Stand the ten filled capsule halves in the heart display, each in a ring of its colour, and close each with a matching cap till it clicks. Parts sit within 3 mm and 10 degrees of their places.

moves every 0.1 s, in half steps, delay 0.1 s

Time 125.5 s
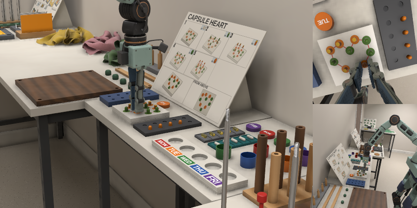C519 R485623613500600500546500411016e444483578

hold
R500494500
R500488500
R501480498
R508478496
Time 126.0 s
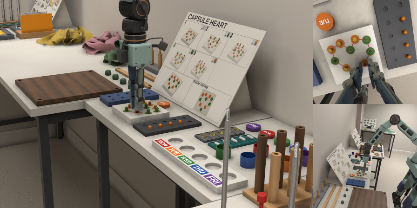C519 R485622613500600500546500411015e443482578

R526482487
R547488476
R568496465
R582500458
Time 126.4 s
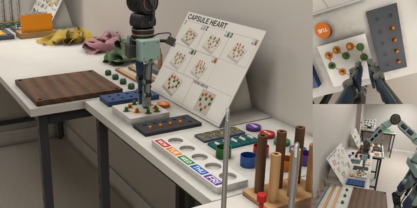C519 R491618610500600500546500411016e444482575

R586502456
R581504459
R570508463
R551510474
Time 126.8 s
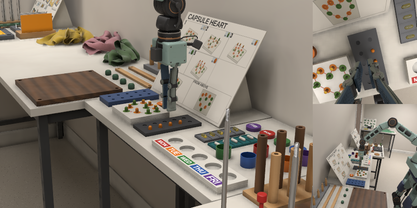C519 R511619600500600501546501411016e450491569

R530508485498500499500
R515504494
hold
hold
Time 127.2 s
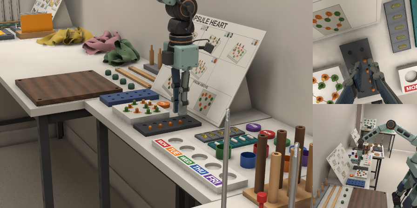C519 R516620597500600500546500411016e453497567

hold
hold
hold
R500510500
R500518500
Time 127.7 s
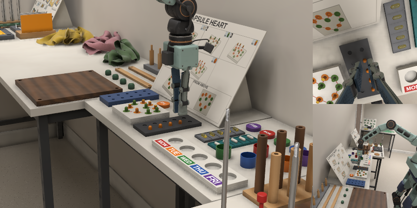C519 R516620597500600500546500411016e453497567

R500524500
R502524501
R500522500
R500516500
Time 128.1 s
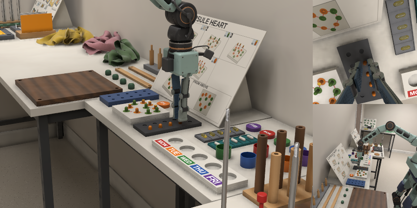C519 R516625597500600500546500411016e454500568

R501508498
R500504500
hold
R500502500500500500484
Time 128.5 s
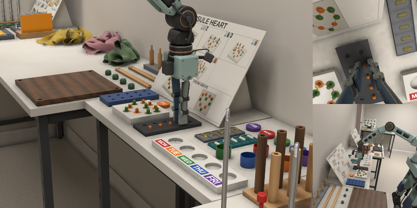C519 R517627597500600500546500411016e454501568

hold
hold
hold
hold
